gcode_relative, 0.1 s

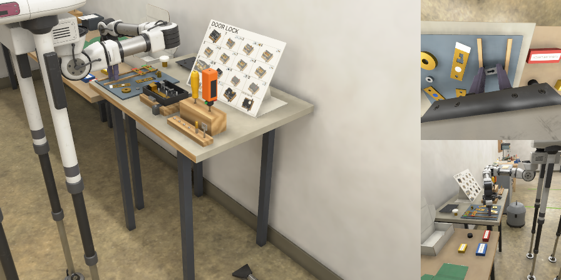R 530 318 908, -1 -1 -100, -26 97 0, 25. Base. Camera -283 -1424 1691, 53 68 -51, 79 -62 0

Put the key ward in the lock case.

G91 G1 X0.0 Y-1.5 Z9.0 A0.0 B0.0 C-0.7 S0.4
